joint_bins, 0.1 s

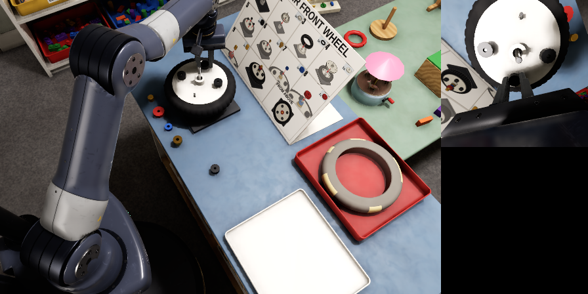R joints -34 53 49 0 77 -34, 555 335 102, 0 0 -100, -92 38 0, 23. Torso joints 412. Base. Camera 249 -266 843, 24 41 -88, 86 -51 0

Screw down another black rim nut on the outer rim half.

128 128 128 128 128 169 0 128 128 128 128
